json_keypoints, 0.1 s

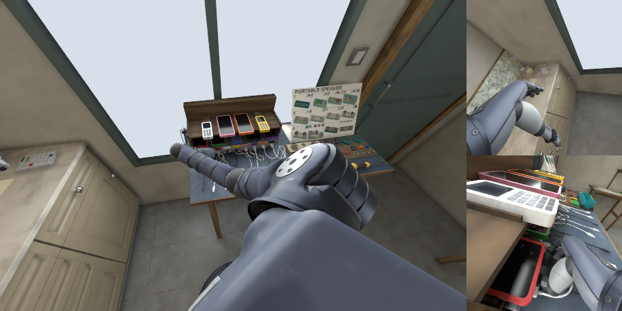R 547 -431 17, 27 -34 -90, -73 -68 4, 4, tips 17 33 106, 18 60 108, 7 46 63, -10 43 56, -22 42 51. L 608 60 454, 0 0 -100, -100 0 0, 96, tips 15 12 123, 21 -106 124, 4 -106 125, -13 -107 122, -28 -104 102. Base. Head -53 50. Camera 97 -61 691, 39 -51 -76, -79 -61 0
{"right": {"points": [514.2, -390.0, 124.8, 555.6, -422.8, 16.4, 537.7, -439.5, 17.4], "thumb": [17.3, 33.2, 106.3], "index": [18.3, 59.9, 108.4], "middle": [6.8, 45.5, 62.9], "ring": [-9.9, 42.8, 55.8], "little": [-22.1, 41.9, 50.8]}, "left": {"points": [607.7, 60.3, 574.1, 549.7, 60.2, 454.1, 665.7, 60.3, 454.1], "thumb": [15.1, 12.0, 123.1], "index": [21.1, -105.6, 124.2], "middle": [4.0, -106.2, 125.3], "ring": [-12.5, -106.9, 121.5], "little": [-28.1, -104.4, 102.2]}, "base": [0.0, 0.0, 0.000], "head": [-0.917, 0.868]}

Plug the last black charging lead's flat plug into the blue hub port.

{"right": {"points": [512.8, -388.6, 122.0, 557.2, -426.5, 16.7, 542.7, -440.2, 17.4], "thumb": [17.8, 39.1, 103.7], "index": [19.1, 53.6, 104.5], "middle": [6.8, 45.2, 63.5], "ring": [-10.0, 43.0, 55.6], "little": [-21.6, 42.0, 51.5]}, "left": {"points": [608.1, 59.9, 573.9, 550.1, 59.9, 453.9, 666.1, 59.9, 453.9]}, "base": [0.2, 0.0, 0.000]}
